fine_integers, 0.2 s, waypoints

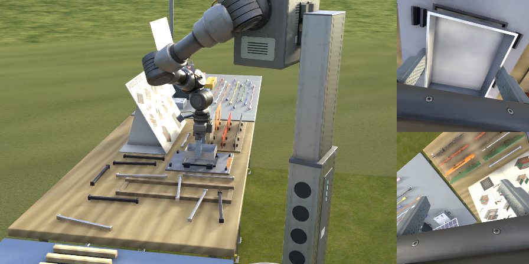R 443 -405 515, 0 0 -100, 0 100 0, 110. L 336 25 51, 0 0 -100, 36 -93 0, 99. Base. Camera -553 1608 708, 47 -83 -31, -87 -50 1
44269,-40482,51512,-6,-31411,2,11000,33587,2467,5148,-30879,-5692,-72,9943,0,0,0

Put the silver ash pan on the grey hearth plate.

44180,-40426,51517,1,-31412,-1,11000,33587,2467,4148,-30933,-5605,-120,9500,4,0,-1
